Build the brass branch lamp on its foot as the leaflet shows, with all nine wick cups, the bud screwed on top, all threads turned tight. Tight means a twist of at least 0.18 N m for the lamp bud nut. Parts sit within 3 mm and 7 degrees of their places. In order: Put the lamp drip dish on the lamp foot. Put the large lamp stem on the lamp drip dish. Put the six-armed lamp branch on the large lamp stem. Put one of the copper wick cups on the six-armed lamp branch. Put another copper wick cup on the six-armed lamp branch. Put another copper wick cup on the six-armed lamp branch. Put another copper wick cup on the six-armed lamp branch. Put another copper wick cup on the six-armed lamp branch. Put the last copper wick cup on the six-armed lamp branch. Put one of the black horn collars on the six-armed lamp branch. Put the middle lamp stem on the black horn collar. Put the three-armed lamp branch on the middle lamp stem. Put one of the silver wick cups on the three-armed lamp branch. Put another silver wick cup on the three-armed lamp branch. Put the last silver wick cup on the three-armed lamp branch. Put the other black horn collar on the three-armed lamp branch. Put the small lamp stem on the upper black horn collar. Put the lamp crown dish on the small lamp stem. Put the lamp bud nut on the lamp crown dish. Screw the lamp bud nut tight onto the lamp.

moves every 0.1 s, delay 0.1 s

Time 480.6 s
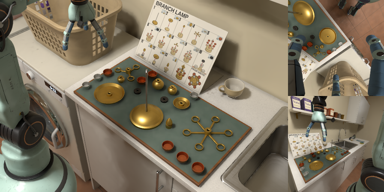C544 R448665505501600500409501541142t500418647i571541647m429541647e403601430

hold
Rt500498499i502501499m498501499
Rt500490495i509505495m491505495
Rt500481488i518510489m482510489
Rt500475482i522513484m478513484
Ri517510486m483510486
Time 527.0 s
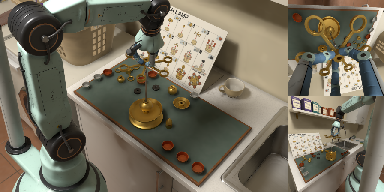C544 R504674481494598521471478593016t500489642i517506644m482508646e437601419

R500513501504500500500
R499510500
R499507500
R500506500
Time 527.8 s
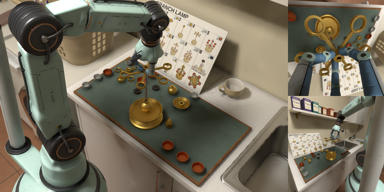C544 R504682482494597525471474592016t500489642i517506644m482508646e437601419

R500505500502500501500i480498491
R500511499504500501500
R501519499507500502500
R500525499509500503500i480497490
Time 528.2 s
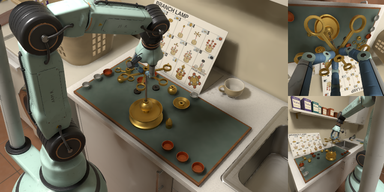C544 R504685481492595529471470591016t500490642i517506645m482508646e438601420

R500529498510500503500t500504498
R500531498510501503500
R500532499507501502500
R500535500m523494487
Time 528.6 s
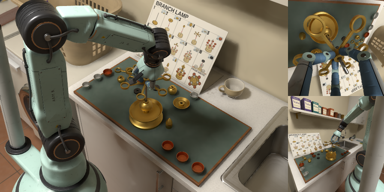C544 R504697481488590541473457586015t500490642i517506645m482508646e441601422

R500536501499500500500
R500535501498500499500t500502499
R499529500497500499500i479497490
R499521500497500499500
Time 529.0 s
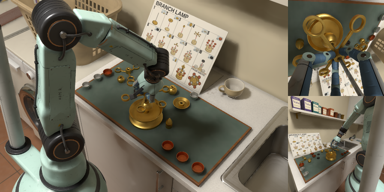C544 R504712481488590542474456586015t500490642i517506645m482508646e449602426

R500514500498500499500
R500508500t500502499i484497492m517494491
R499503500t500501500i494499498m506498498
Rt500498500i501500500m499500500
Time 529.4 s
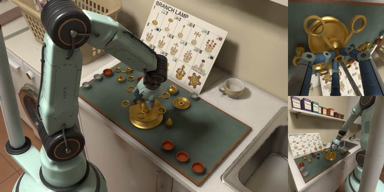C544 R504719481489591539473459587016t500490641i517507645m482508646e453603428

Rt500496501i503501500m498501500
Rt500493501i504502500m496502500
Rt500485504i507506501m494505500
Rt500480506i505506501m494506500
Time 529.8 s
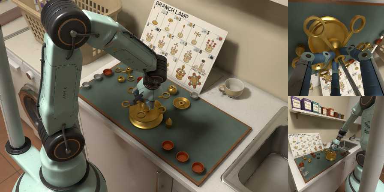C544 R504719481489591539473459587020t500490640i520508645m479509646e453603428

Rt500476507m498504500
Rt500475508
Rt500490504i501501501
R500499500t500503500
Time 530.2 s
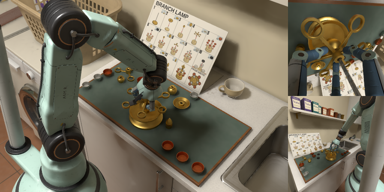C544 R504720481489591539473459587044t500467647i524513646m475515646e453603428

R500498500t500508499m500500501
hold
hold
hold
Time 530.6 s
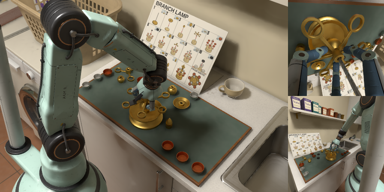C544 R504719481489591539473459587042t500471647i525514647m475515647e453603428

hold
R502491494
R505482486499500500500t500495500i504503500m495502500
R509479475497500499500t500493500i506504500m494503500
R514481466494500498500
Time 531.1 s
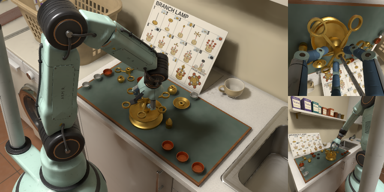C544 R505715478489592539473460588043t500471647i526514647m475515647e450603426

R520492461491500497500i503502500
R523506459488500497500
R522519461486500497500
R520529465485500496500
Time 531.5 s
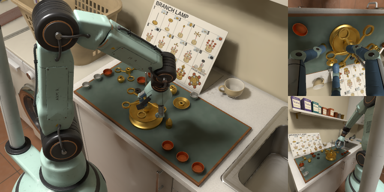C544 R513712462493596527472472592055t500464647i531517647m469517647e448602425

R517535469486500496500
R515536472487500496500
R512531478489500497500
R509523485492500497500
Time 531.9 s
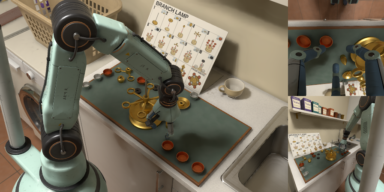C544 R521726447498600508471492595055t500464647i531517647m469518647e459605428

R504512492495500498500
R501504498
hold
hold
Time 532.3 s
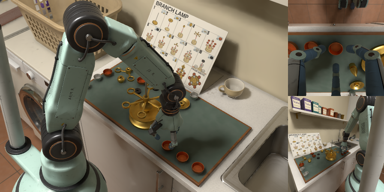C544 R523732443500600500471500596055t500464647i531517647m469518647e464606429

hold
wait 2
R499501499
hold
R500500500
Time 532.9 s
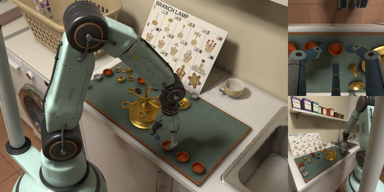C544 R523732442500600500471500596055t500464647i531517647m469518647e464606429

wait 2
R500507500
R500515501
R500519501
R500519500t500507500i494497500m506497500
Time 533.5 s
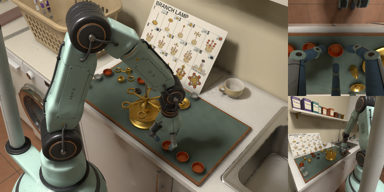C544 R523735443500600500471500596055t500464647i531517647m469518647e467607430

R500515500t500513500i489494500m511494500
R500510500i489494500m511494500
R500505500t500503499i496498498m505497498
Rt500503497i495497496m507496496
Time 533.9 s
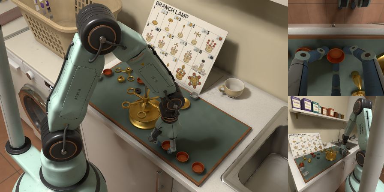C544 R523742443500600500471500596039t500473647i523514647m475515648e472610432

Rt500506496i491495495m510494494
Ri492495496
R500499500i492496497m509495496
R500492500m508495497
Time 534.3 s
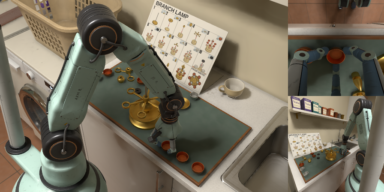C544 R523742443500600500471500596038t500473646i523513645m476514646e472610432

R499483501
R495471505m508494497
R489463509
R484458513
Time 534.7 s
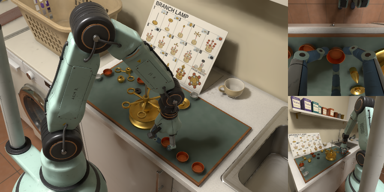C544 R522735444500600500471500596038t500473646i523513645m476514646e466607430

R480458516
R476461520
R473466522
R470475525
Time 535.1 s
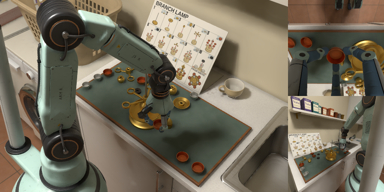C544 R512715452501600500471501596038t500473646i523513645m476514646e444602424

R468484526
R473492522
R481498516
R491500508
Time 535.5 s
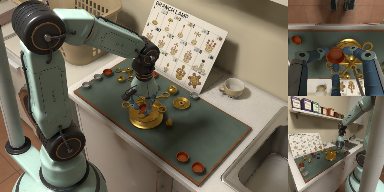C544 R500709462501600499471501596038t500473646i523513645m476514646e438601419

hold
hold
R499501500
R500502501
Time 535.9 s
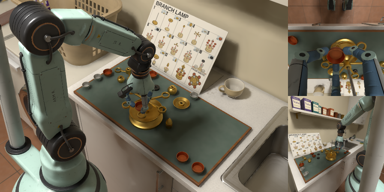C544 R499709463500600500471500596038t500473646i523513645m476514646e438601419

R501507501
R502514501
R501518501
R501517501
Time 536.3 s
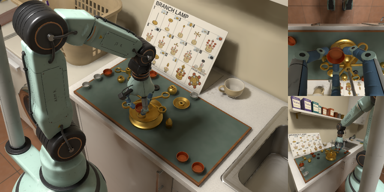C544 R499712463500600500471500596038t500473646i523513645m476514646e440601421

R500512500
R500508500t500505498i494497498m506495497
R500504500t500502499i498499499m502498499
Rt500499500i501501500m499501500
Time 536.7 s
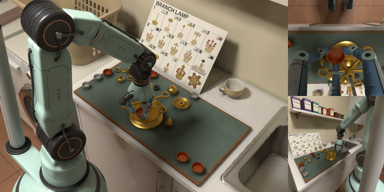C544 R499718464500600500471500596038t500473646i523513646m476514646e444602423

Rt500497500i503502500m497502500
Rt500495500i504503500m496503500
Rt500493500i506503500m495503500
Rt500495501i505503501m496502501
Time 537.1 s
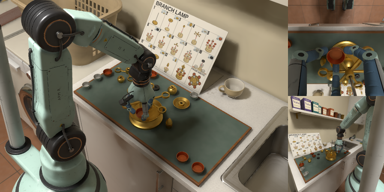C544 R499719464500600500471500596044t500470646i526514646m473515646e444602423

hold
hold
hold
R500489499
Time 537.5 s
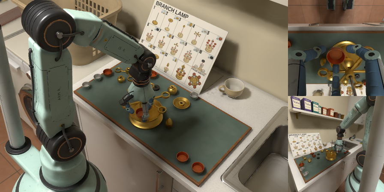C544 R499719464500600500471500596054t500465647i530517646m469517647e444602423

R503478497
R513474488500499500500
R525477478500498500500
R533491471500498500500
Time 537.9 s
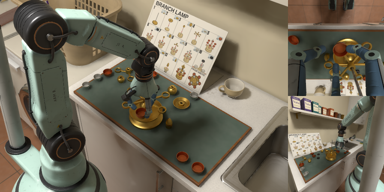C544 R503710460500600500470500595054t500465647i531517647m469517647e440601421

R537506468499498500500
R538517467499497500500
R536522468499497499500
R536523468500497499500
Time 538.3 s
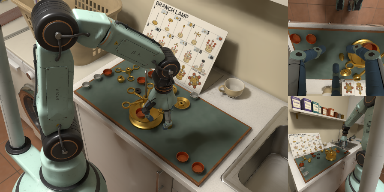C544 R519713446499600500467500594054t500465647i531517647m469517647e447602424

R535523468500497499500
R536524467499497499500
R536524468
R535523469499498499500
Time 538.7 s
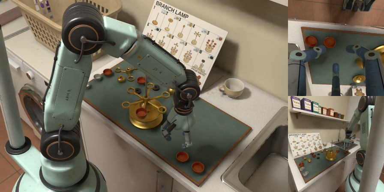C544 R536724430499600500462499593054t500465647i531517647m469517647e468607426

R534522470499497499500
R527519475
R519514483500499499500
R510507491500499499500
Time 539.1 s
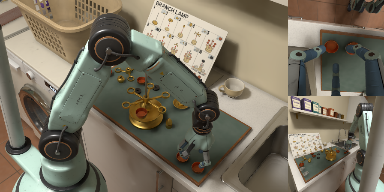C544 R547731419500600500460500592054t500465647i531517647m469517647e479612424

hold
hold
hold
R499508500
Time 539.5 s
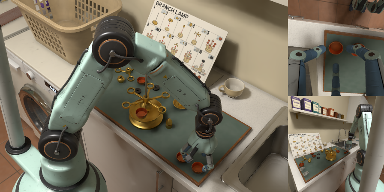C544 R549732418500600500459500591054t500465647i531517647m469517647e482613423

R498515499
R498519499
R499519500t500506500i495497500m506497500
R499515500t500512500i490494500m511494500
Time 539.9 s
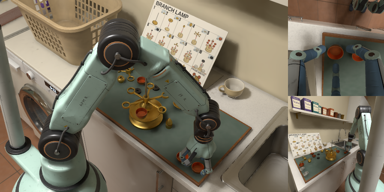C544 R548739418500600500459500591054t500465647i530517647m469517647e485615423

R499510500t500512500i489494500m511494500
R500505500t500501499i498499499m503499499
Rt500502498i497499498m505497497
Rt500506496i493496495m509494494
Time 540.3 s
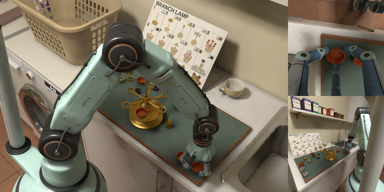C544 R548742418500600500459500591040t500472646i524513646m475515647e488617423

Rt500505497i494497497m508495496
R500499500t500506497i493497497m508495496
R500491500t500506498m508495497
R499483502
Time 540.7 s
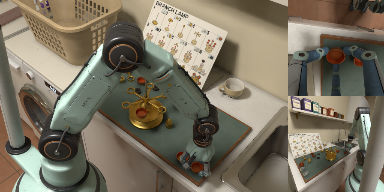C544 R548741418500600500459500591038t500473645i523513645m476514646e487616423

R494476514
R490473527
R487475538
R485478543
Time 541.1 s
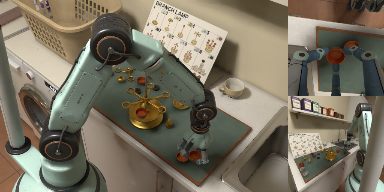C544 R545732426501600500459500591038t500473645i523513645m476514646e480612425

R484480544
R484480545
R483480546
R483480546
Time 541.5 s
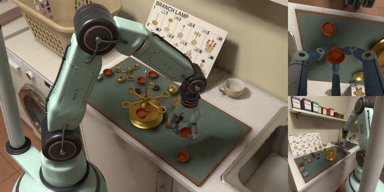C544 R538723446501600499459501591038t500473645i523513645m476514646e470609430

R484480545
R484481545
R484482545i494496498m507494497
R484483546
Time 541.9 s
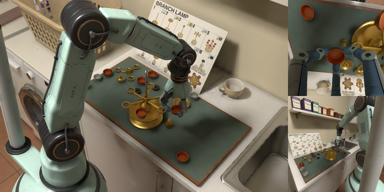C544 R531714466501600499459501591038t500473645i523513645m476514646e463607433

R484486546
R484489543
R488494534
R492498523
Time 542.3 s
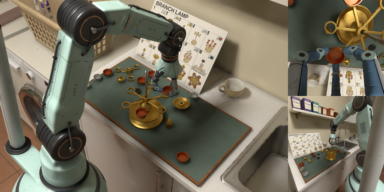C544 R523708487501600499460501591038t500473646i523512645m476513646e462607438

R496500512
R499500503500500501500
hold
hold
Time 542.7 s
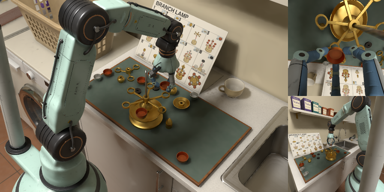C544 R522708490500600499460501591038t500473646i523512645m476513646e462608439

R501507500
R502515500
R502519499
R501518499
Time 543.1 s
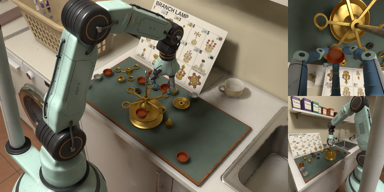C544 R523714490500600499459500591038t500473646i523512645m476513646e464609441

R500513500
R500509500t500505499i495497499m506495498
Rt500502500i498499500m502498500
Rt500499500i501501500m499501500
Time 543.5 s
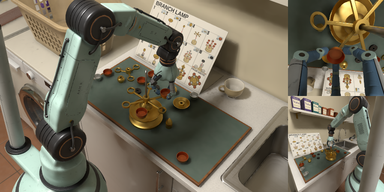C544 R523718490500600500459500591038t500472646i523512645m476513646e466610442

R500500500t500497500i503502500m497502500
Rt500495500i504503500m496502500
Rm497502500
Rt500497500i504502500m497502500
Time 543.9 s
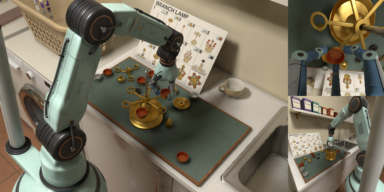C544 R523718490500600500459500591046t500468646i526515646m473515646e466610442

Rt500498500i503502500
Rt500498500
Ri502502501m499501501
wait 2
R500490500
R501478503500499500500
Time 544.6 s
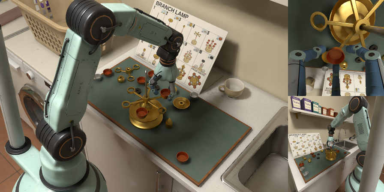C544 R523718490500600500459500591054t500465646i530518647m470517647e466610442

R505469512500498500500
R508467523500496500500
R503478534500495500500
R495493541500495500500
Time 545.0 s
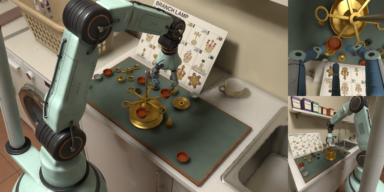C544 R525706495500600500456500590054t500465646i530518647m470517647e464609442

R485509541500495500500
R478521537501494500500
R475528533501494500500
R474530531500495500500
